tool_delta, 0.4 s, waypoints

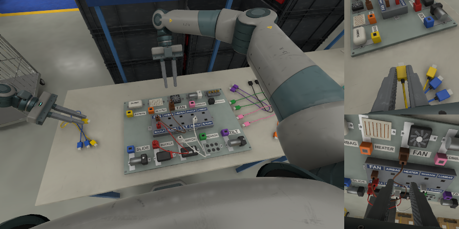R -6 483 478, 11 83 -55, 98 -1 19, 33. L -415 555 325, 74 67 0, 0 0 -100, 19. Base. Head -11 57. Camera 644, 0 84 54, 100 0 0

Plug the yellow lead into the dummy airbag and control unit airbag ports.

R500500500 L551482393520490479482 B500500500
